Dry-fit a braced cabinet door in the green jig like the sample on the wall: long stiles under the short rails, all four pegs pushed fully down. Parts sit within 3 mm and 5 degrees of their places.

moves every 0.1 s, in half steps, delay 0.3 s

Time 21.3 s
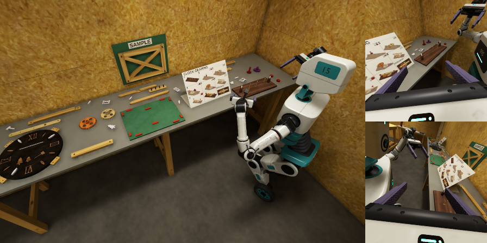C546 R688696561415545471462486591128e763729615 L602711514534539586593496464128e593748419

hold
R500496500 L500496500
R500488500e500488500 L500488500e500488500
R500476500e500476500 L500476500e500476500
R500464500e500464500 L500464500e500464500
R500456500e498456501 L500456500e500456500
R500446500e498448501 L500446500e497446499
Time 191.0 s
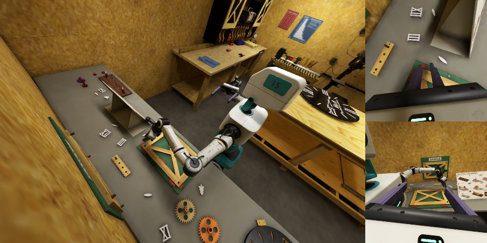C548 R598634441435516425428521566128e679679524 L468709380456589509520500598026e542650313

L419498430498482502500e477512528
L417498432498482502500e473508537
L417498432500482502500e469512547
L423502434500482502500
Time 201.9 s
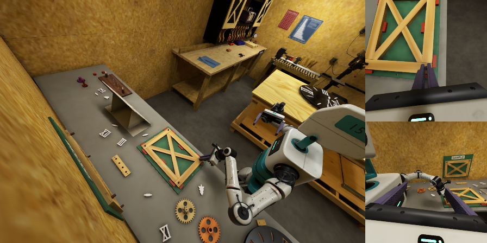C548 R664634379435516425428521567128e746679461 L579718357461589523552500585009e599661267

L500504500
hold
L500500500
L500504500
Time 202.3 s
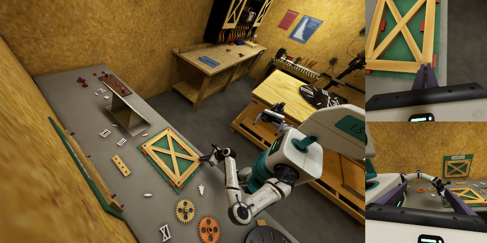C548 R664634379435516425428521567128e746679461 L579720357461589523552501585009e600662267

L500508500
L500508500
hold
hold
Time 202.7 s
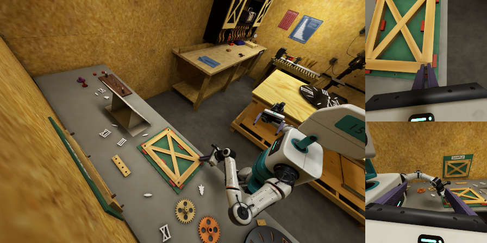C548 R664634379435516425428521567128e746679461 L579720357461589523552500585009e600662267

hold
L500502500500500500518
hold
hold
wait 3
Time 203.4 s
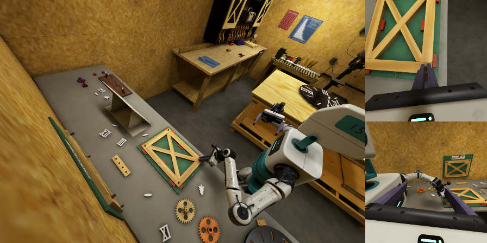C548 R664634379435516425428521567128e746679461 L579721357461589524552500585009e600662266

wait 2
L502464500
L506428496500500500511
L520412486
L536408477500500498524
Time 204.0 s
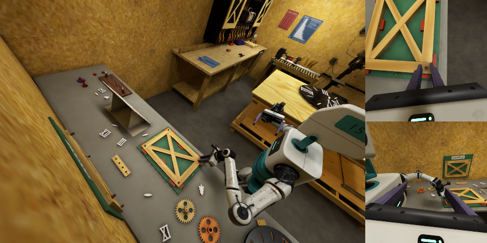C548 R664634379435516425428521567128e746679461 L579721357461589523552500585026e600662266

L545408473
L549410471498500500530
L545418471
L538432475
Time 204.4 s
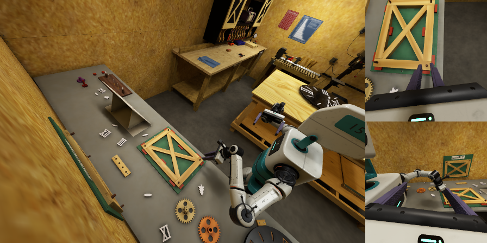C548 R664634379435516425428521567128e746679461 L582706355461589524552500585026e600657265

L522462486
hold
hold
hold
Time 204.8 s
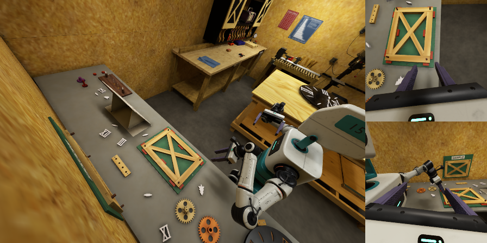C548 R664634379435516425428521567128e746679461 L593685348461589524552500585060e599652265

L500500500
hold
hold
hold
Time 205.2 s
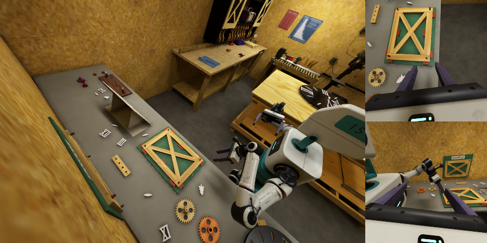C548 R664634379435516425428521567128e746679461 L594684348461589523552501585060e599652266

hold
hold
hold
hold
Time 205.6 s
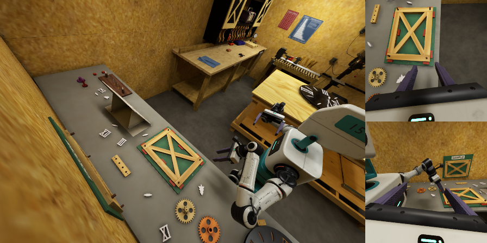C548 R664634379435516425428521567128e746679461 L594684348461589523552501585060e599652266

hold
hold
hold
hold
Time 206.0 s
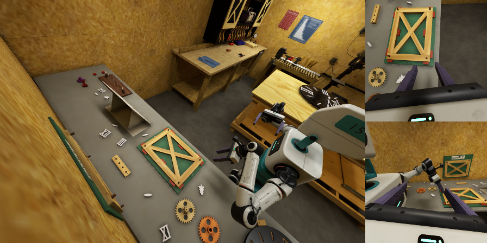C548 R664634379435516425428521567128e746679461 L594684348461589523552501585060e599652266

done
